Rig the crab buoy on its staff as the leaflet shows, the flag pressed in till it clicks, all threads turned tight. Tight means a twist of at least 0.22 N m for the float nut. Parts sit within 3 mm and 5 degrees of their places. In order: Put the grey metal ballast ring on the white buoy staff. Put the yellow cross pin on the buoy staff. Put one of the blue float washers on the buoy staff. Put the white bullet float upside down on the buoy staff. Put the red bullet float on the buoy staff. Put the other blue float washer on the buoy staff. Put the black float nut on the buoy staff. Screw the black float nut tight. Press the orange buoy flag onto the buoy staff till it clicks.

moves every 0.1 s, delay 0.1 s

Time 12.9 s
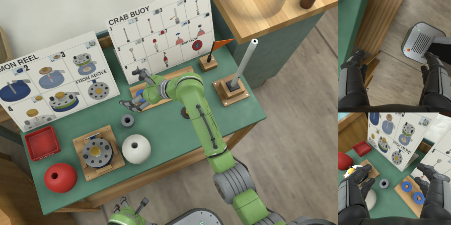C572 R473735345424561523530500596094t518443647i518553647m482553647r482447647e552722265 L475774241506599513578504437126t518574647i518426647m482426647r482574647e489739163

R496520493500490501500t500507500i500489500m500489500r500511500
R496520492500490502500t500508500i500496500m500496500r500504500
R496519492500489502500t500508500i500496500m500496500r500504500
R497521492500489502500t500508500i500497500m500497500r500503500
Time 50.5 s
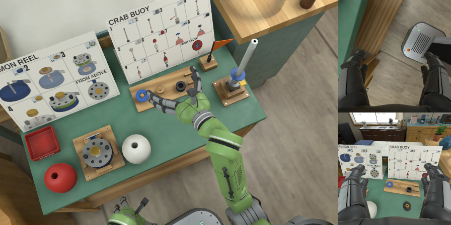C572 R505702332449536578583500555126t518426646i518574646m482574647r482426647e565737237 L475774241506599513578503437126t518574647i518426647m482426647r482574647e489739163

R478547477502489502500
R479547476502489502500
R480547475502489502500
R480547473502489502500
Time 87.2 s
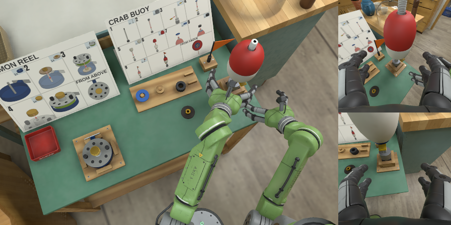C572 R583752340475563573595500533104t518440647i518560647m482560647r482439647e574744230 L548717339534552578592500461124t519570647i518430646m482430647r482570647e505721228

R445515496501493500500t500507500i500488500m500488500r500511500 L449503472498498501500
R446514495502493501500t500505500i500488500m500488500r500511500 L450502473498498501500
R447514494502494501500t500505500i500488500m500488500r500511500 L451503474497498501500
R447512494502494501500t500506500i500495500m500495500r500510500 L451503473497498501500
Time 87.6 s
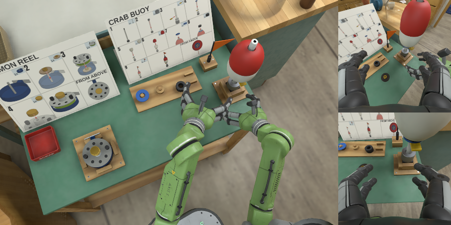C572 R560758339468562572591500541083t518447647i518546646m482546646r482452647e572746223 L528718328531555578593500463124t519570647i518430646m482430647r482570647e496726219

R446511492501493501500t500508500i500496500m500496500r500504500 L451503473497498501500
R445509491501493501500t500509500i500498500m500498500r500503500 L450502473498498501500
R445508490501494501500t500502500i500491499m500491499r500508499 L449502473498498501500
R445507493501494501500t500514499i500472495m500472495r500528495 L450503473497498501500
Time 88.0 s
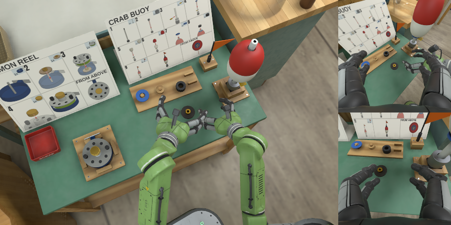C572 R540762336462561570588500548072t518455647i518543646m482542646r482457647e573746219 L510719319529557577594500465124t519570647i518430646m482430647r482570647e488730209

R445505498501494501500t500501500i500501500m500501500r500500499 L450503473497498501500
R446505504501494501500t500501500i500508501m500508501r500493501 L450503473497498501500
R446504510501494501500r500485502 L450503474497497501500
R447504516501493502500 L450503474497497502500
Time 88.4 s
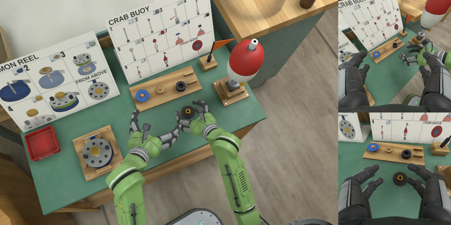C572 R518764338456560567584500555067t518458647i518541646m482541646r482459647e572747226 L490721308526560576595500468124t519570647i518430646m482430647r482570647e482731201

R448503520501493502500 L450503473
R451503522501494501500 L451503473498498501500
R452502525501494501500 L452503474497498501500
R453502527501494501500 L458503477497498501500
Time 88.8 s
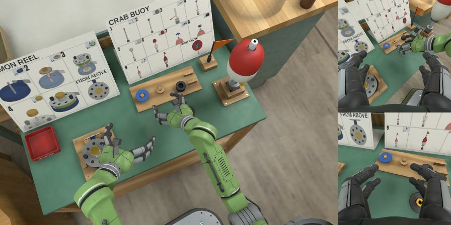C572 R494766348449558563578500563069t518458647i518543646m482543646r482457647e564746240 L467722297522563574596500471124t519570647i518430646m482430647r482570647e478730195

R455501529501494501500 L467502482
R462501526501495501500 L482501490
R472500521501496501500 L494499496
R486499512
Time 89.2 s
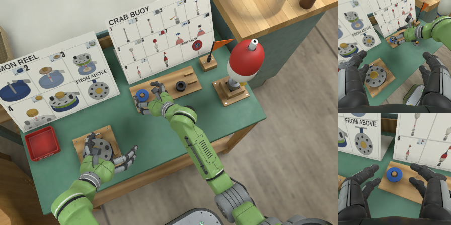C572 R479767358444557560573500568069t518458647i518543646m482543646r482457647e555741254 L461723293522564574596500472124t519570647i518430646m482430647r482570647e477730193

hold
hold
hold
hold
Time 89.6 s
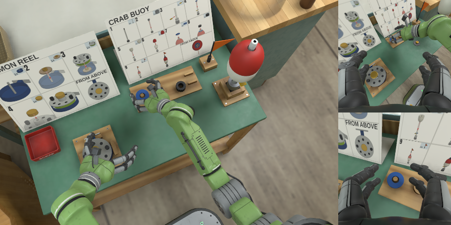C572 R479767358444557560573500568069t518458647i518543646m482543646r482457647e554741255 L461723293522564574596500472124t519570647i518430646m482430647r482570647e477730193

hold
R501500501 L500500500
R501500502 L501501501
R501500501
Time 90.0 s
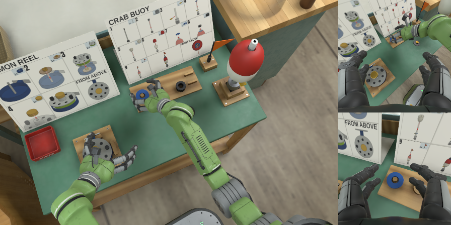C572 R479767359444557561573500568069t518458647i518543646m482543646r482457647e554741255 L461723294522564574596500472124t519570647i518430646m482430647r482570647e477730194

hold
hold
hold
R497508502
R494516505
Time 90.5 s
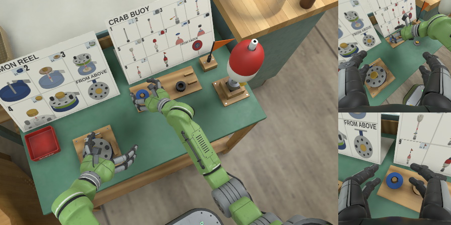C572 R479767359444557561573500568069t518458647i518543646m482543646r482457647e553741256 L461723294522564574596500472124t519570647i518430646m482430647r482570647e477730194

R494519505
R496515504501500501500
R498514502
R500511500
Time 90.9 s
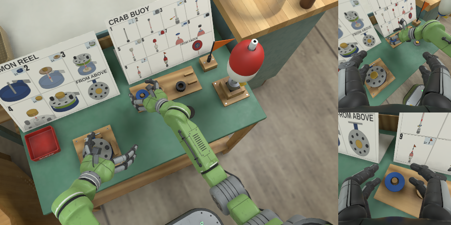C572 R476775362444556561573500568069t518458647i518543646m482543646r482457647e552741257 L461723294522564574596500472124t519570647i518430646m482430647r482570647e477730194

R500506499
R500501499
hold
hold
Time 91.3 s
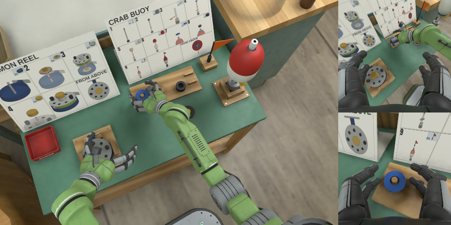C572 R476777362444556561573500568069t518458647i518543646m482543646r482457647e552741258 L461723294522564574596500472124t519570647i518430646m482430647r482570647e477730194

hold
hold
R501499498
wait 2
R500499499
hold
Rm500492500r500508500
Rm500486501r500515501
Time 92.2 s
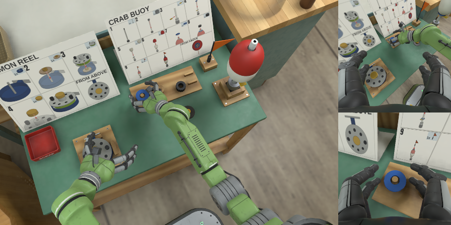C572 R476777361444556561573500568069t518458647i518543646m482542646r482458647e552741257 L461723294522564574596500472124t519570647i518430646m482430647r482570647e477730194

Rm500478497r500522497
Rm500479496r500521496
Rm500479495r500521495
Rm500479495r500521495
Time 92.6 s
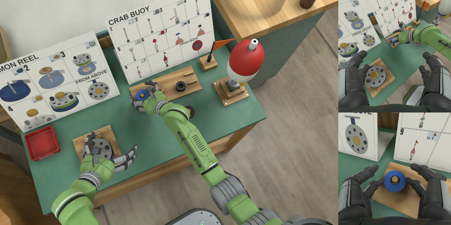C572 R476777361444556561573500568069t518457647i518543646m482533647r482468647e552741257 L461723294522564574596500472124t519570647i518430646m482430647r482570647e477730194

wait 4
R501486499
R504473499
R513464499500501500500
R524465498500503500500
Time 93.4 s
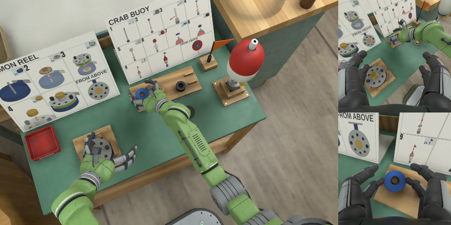C572 R478769361444556561574500568069t518457647i518543646m482533647r482468647e553740257 L461723294522564574596500472124t519570647i518430646m482430647r482570647e477730194

R534463497500504500500
R539462496500505500500
R541461497500506500500
R541461497500506499500
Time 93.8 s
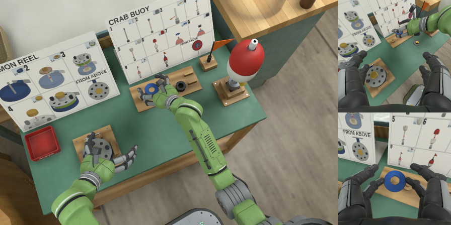C572 R491755360447556564578500563069t518457647i518543646m482533647r482468647e559740253 L461723294522564574596500472124t519570647i518430646m482430647r482570647e477730194

R540461497500506499500
R540460496500506500500
R539460496499506500500
R539459496500506500500
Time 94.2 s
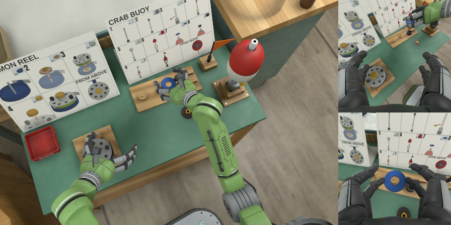C572 R508739359453555569583500556069t518457647i518543646m482533647r482468647e563738251 L461723294522564574596500472124t519570647i518430646m482430647r482570647e477730194

R539458496500506499500
R538458495500506499500
R537456495500507500500
R535457495499507500500e504487512
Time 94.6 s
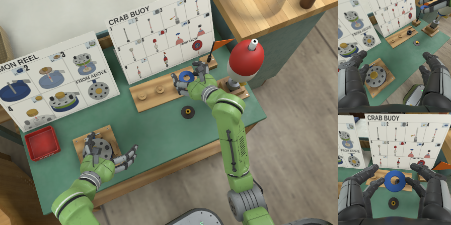C572 R525721357460556573588500548069t518457647i518543646m482533647r482468647e565733252 L461723294522564574596500472124t519570647i518430646m482430647r482570647e477730194

R535455494499508500500
R535455494500508499500
R537458495500509499500
R540460496500509499500
